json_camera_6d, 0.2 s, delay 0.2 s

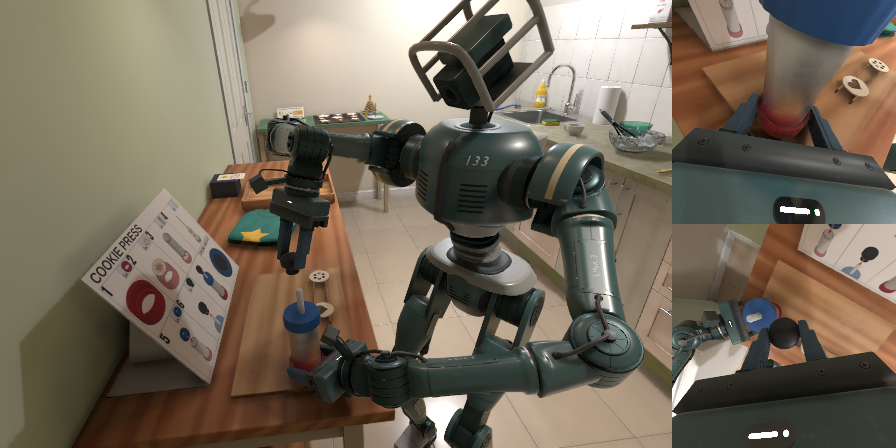R -83 63 688, -17 96 21, -71 -27 65, 40. L -54 266 720, -65 14 75, 68 -35 65, 67. Base. Camera 582, -5 -90 -44
{"right": {"position": [-0.083, 0.063, 0.688], "rotation": [-0.685, 0.037, -0.728, -0.708, -0.271, 0.652], "gripper": 0.040}, "left": {"position": [-0.054, 0.266, 0.720], "rotation": [-0.348, -0.928, -0.130, 0.679, -0.345, 0.648], "gripper": 0.067}, "base": [0.000, 0.000, 0.000]}

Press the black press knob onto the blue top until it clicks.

{"right": {"position": [-0.075, 0.061, 0.665], "rotation": [-0.674, 0.039, -0.737, -0.718, -0.267, 0.643], "gripper": 0.030}, "left": {"position": [-0.053, 0.267, 0.720], "rotation": [-0.349, -0.928, -0.127, 0.679, -0.344, 0.649], "gripper": 0.057}, "base": [0.000, 0.000, 0.000]}
